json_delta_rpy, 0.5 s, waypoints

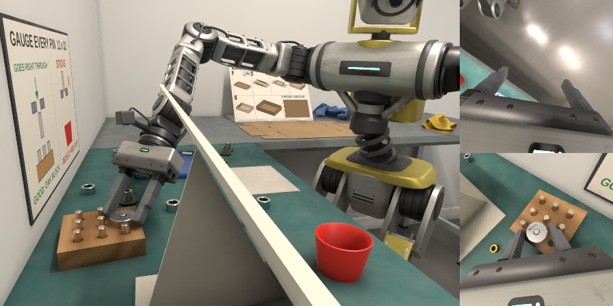R 649 -138 847, 66 26 -71, 37 -93 0, 52. L 303 463 960, 0 0 -100, 0 100 0, 110. Base. Camera 882 324 1096, -69 -67 -28, -70 71 3

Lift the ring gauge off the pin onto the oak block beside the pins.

{"right": {"position": {"x": 0.0, "y": -0.1, "z": -0.1}, "rotation": {"roll": 0.0, "pitch": 0.4, "yaw": 0.0}, "grip": 0.01}, "left": {"position": {"x": 0.1, "y": -0.1, "z": 0.0}}, "base": {"forward": 0.1, "left": 0.0, "turn_left": 0.0}}
